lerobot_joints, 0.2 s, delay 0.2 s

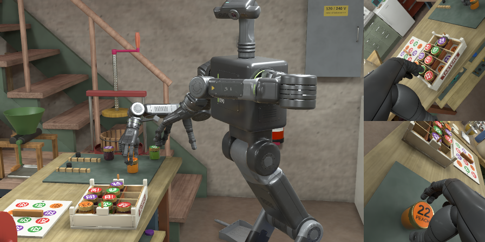R joints -24 47 26 104 83 -74 -58, 295 -430 70, 0 0 -100, 66 75 0, 64, tips 15 7 125, 24 86 125, 6 86 125, -10 40 66, -21 39 59. L joints 109 65 -104 133 89 -51 15, 346 147 292, 0 0 -100, -57 82 0, 96, tips 15 12 123, 21 -106 124, 4 -106 125, -13 -107 122, -28 -104 102. Torso joints 374. Base. Camera 1011 1564 740, -42 -88 -23, -90 44 -2
{"right_j1.pos": -24.1, "right_j2.pos": 47.4, "right_j3.pos": 26.2, "right_j4.pos": 104.5, "right_j5.pos": 82.7, "right_j6.pos": -73.8, "right_j7.pos": -58.2, "right_grip.pos": 67, "right_thumb_x.pos": 15.2, "right_thumb_y.pos": 6.9, "right_thumb_z.pos": 124.5, "right_index_x.pos": 24.0, "right_index_y.pos": 85.9, "right_index_z.pos": 125.2, "right_middle_x.pos": 6.0, "right_middle_y.pos": 86.5, "right_middle_z.pos": 125.4, "right_ring_x.pos": -10.2, "right_ring_y.pos": 40.1, "right_ring_z.pos": 66.0, "right_little_x.pos": -21.2, "right_little_y.pos": 39.0, "right_little_z.pos": 59.5, "left_j1.pos": 109.1, "left_j2.pos": 64.9, "left_j3.pos": -104.3, "left_j4.pos": 132.7, "left_j5.pos": 89.0, "left_j6.pos": -50.7, "left_j7.pos": 14.7, "left_grip.pos": 100, "left_thumb_x.pos": 15.0, "left_thumb_y.pos": 12.0, "left_thumb_z.pos": 123.1, "left_index_x.pos": 21.1, "left_index_y.pos": -105.7, "left_index_z.pos": 124.2, "left_middle_x.pos": 4.0, "left_middle_y.pos": -106.2, "left_middle_z.pos": 125.3, "left_ring_x.pos": -12.6, "left_ring_y.pos": -106.9, "left_ring_z.pos": 121.5, "left_little_x.pos": -28.2, "left_little_y.pos": -104.4, "left_little_z.pos": 102.2, "t1.pos": 374.0, "forward.pos": 0.0, "left.pos": 0.0, "turn_left.pos": 0.0}

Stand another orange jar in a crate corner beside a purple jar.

{"right_j1.pos": -24.1, "right_j2.pos": 47.3, "right_j3.pos": 26.1, "right_j4.pos": 104.3, "right_j5.pos": 82.6, "right_j6.pos": -73.7, "right_j7.pos": -58.4, "right_grip.pos": 57, "right_thumb_x.pos": 15.2, "right_thumb_y.pos": 11.9, "right_thumb_z.pos": 124.5, "right_index_x.pos": 24.0, "right_index_y.pos": 79.9, "right_index_z.pos": 125.2, "right_middle_x.pos": 6.0, "right_middle_y.pos": 81.5, "right_middle_z.pos": 125.3, "right_ring_x.pos": -10.3, "right_ring_y.pos": 40.1, "right_ring_z.pos": 65.4, "right_little_x.pos": -21.6, "right_little_y.pos": 38.8, "right_little_z.pos": 59.6, "left_j1.pos": 109.1, "left_j2.pos": 64.9, "left_j3.pos": -104.3, "left_j4.pos": 132.7, "left_j5.pos": 89.0, "left_j6.pos": -50.7, "left_j7.pos": 14.7, "left_grip.pos": 100, "left_thumb_x.pos": 15.0, "left_thumb_y.pos": 12.0, "left_thumb_z.pos": 123.1, "left_index_x.pos": 21.1, "left_index_y.pos": -105.7, "left_index_z.pos": 124.2, "left_middle_x.pos": 4.0, "left_middle_y.pos": -106.2, "left_middle_z.pos": 125.3, "left_ring_x.pos": -12.6, "left_ring_y.pos": -106.9, "left_ring_z.pos": 121.5, "left_little_x.pos": -28.2, "left_little_y.pos": -104.4, "left_little_z.pos": 102.2, "t1.pos": 374.0, "forward.pos": 0.0, "left.pos": 0.0, "turn_left.pos": 0.0}
